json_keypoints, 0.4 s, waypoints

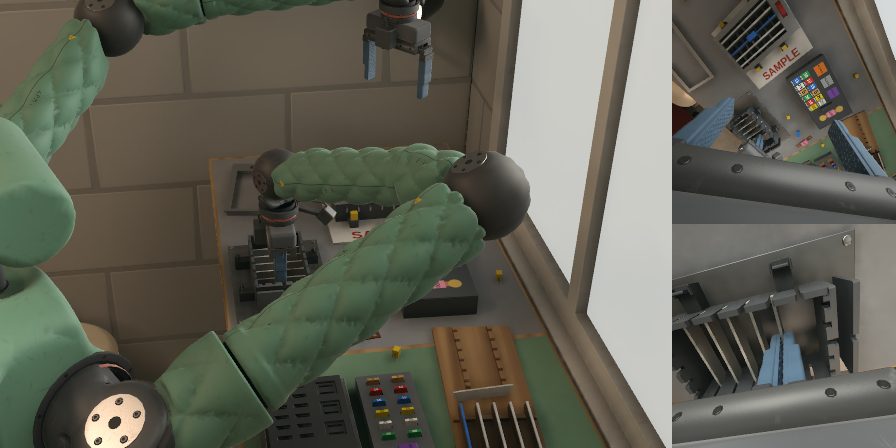R 643 66 43, 0 0 -100, -64 -77 0, 2. L 916 32 341, 0 0 -100, 0 -100 0, 110. Base. Camera -450 -1016 1127, 64 55 -54, 66 -75 1
{"right": {"points": [643.5, 65.5, 162.5, 650.5, 74.3, 42.5, 636.3, 57.5, 42.5]}, "left": {"points": [916.1, 31.4, 460.7, 915.9, -33.4, 340.6, 915.8, 96.6, 340.8]}, "base": [0.0, 0.0, 0.000]}

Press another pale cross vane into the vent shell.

{"right": {"points": [643.3, 65.6, 164.0, 655.0, 80.2, 44.1, 631.2, 51.9, 44.0]}, "left": {"points": [915.6, 31.4, 460.9, 915.3, -33.4, 340.7, 915.2, 96.6, 341.0]}, "base": [0.0, -0.1, -0.001]}
